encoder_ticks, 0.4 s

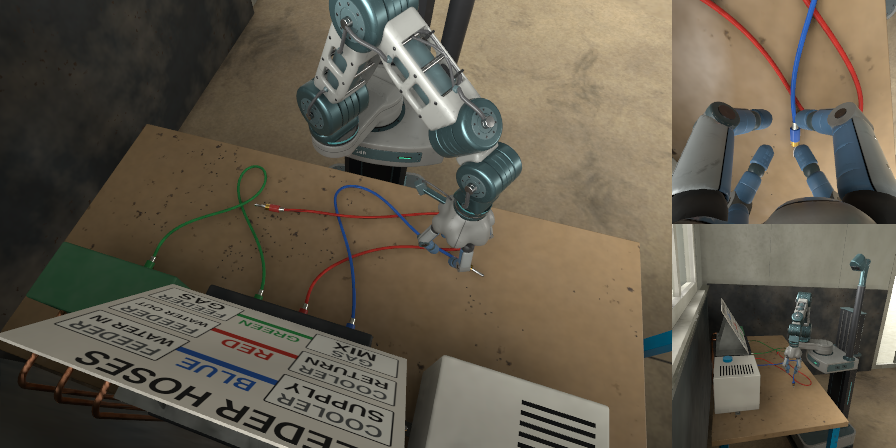R joints 26 -79 15 113 0 53 -53, 419 211 84, 0 0 -100, -29 96 0, 44, tips 0 -32 158, 31 0 158, 0 31 157, -32 0 157. Torso joints 585. Base. Camera 790 71 830, -45 -12 -88, -19 98 -4
2340,1148,2215,3329,2048,2646,1440,44,0,-32,158,31,0,158,0,31,157,-32,0,157,585,0,0,2048

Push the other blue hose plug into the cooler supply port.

2312,1142,2234,3317,2046,2640,1413,44,0,-32,157,31,0,158,0,31,157,-31,0,158,585,0,0,2048
